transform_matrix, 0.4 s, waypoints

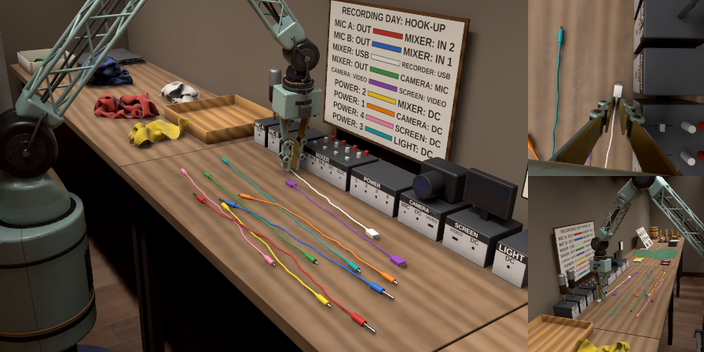R 757 82 30, -1 11 -99, 100 9 0, 16. Base. Camera 106 -1404 686, 33 86 -40, 94 -35 1
matrix: -0.086 0.996 -0.006 0.757 0.991 0.086 0.106 0.082 0.106 0.003 -0.994 0.030; gripper: 0.016
base: 0.000 0.000 0.000

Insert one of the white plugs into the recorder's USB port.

matrix: -0.085 0.996 -0.006 0.756 0.991 0.086 0.106 0.082 0.106 0.003 -0.994 0.024
